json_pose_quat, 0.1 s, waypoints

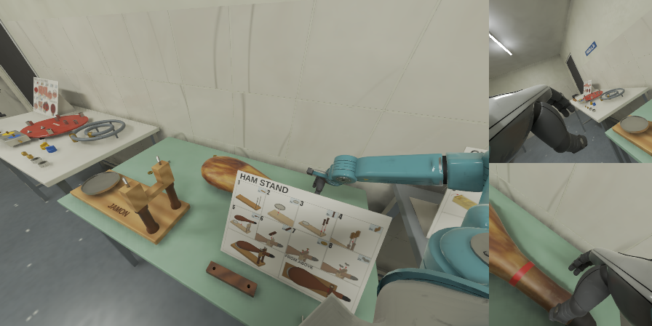R 397 -544 101, 7 17 -98, 55 -83 -10, 78, tips 15 1 125, 21 93 125, 4 93 125. L 566 379 385, 63 -12 -77, -75 -37 -55, 50, tips 15 -14 124, 21 -79 125, 4 -79 125. Base. Head -32 37. Camera 143 -45 615, 68 -42 -60, -52 -85 0
{"right": {"position": [0.397, -0.544, 0.101], "rotation": [0.072, -0.954, -0.283, -0.059], "gripper": 0.078, "thumb": [0.015, 0.001, 0.125], "index": [0.021, 0.093, 0.125], "middle": [0.004, 0.093, 0.125]}, "left": {"position": [0.566, 0.379, 0.385], "rotation": [0.140, -0.769, 0.542, -0.308], "gripper": 0.050, "thumb": [0.015, -0.014, 0.124], "index": [0.021, -0.079, 0.125], "middle": [0.004, -0.079, 0.125]}, "base": [0.000, 0.000, 0.000], "head": [-0.550, 0.650]}

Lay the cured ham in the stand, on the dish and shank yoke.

{"right": {"position": [0.398, -0.541, 0.082], "rotation": [0.076, -0.954, -0.281, -0.064], "gripper": 0.077, "thumb": [0.015, 0.000, 0.125], "middle": [0.004, 0.094, 0.125]}, "left": {"gripper": 0.051, "index": [0.022, -0.079, 0.125]}, "base": [0.000, 0.001, 0.000], "head": [-0.548, 0.650]}
